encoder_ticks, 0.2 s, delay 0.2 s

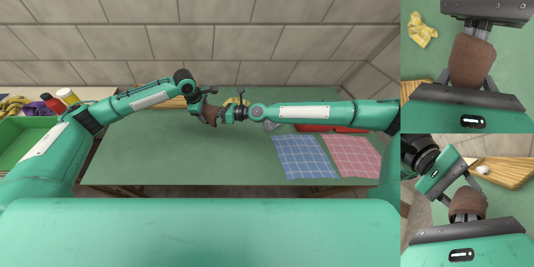R joints 86 49 -111 115 128 0 146, 566 -43 213, 34 88 -34, 86 -44 -26, 4. L joints 69 24 -73 102 73 -77 144, 576 -27 191, 11 -40 -91, -93 27 -24, 67. Torso joints 681. Base. Head 0 54. Camera 129 -1 661, 58 0 -81, 0 -100 0
3031,2605,790,3356,3504,2049,3704,4,2836,2326,1220,3203,2883,1175,3685,67,681,0,0,2048,2049,2666

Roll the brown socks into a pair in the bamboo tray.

3031,2605,790,3356,3504,2049,3704,0,2836,2327,1219,3207,2880,1175,3687,54,681,0,0,2048,2050,2666
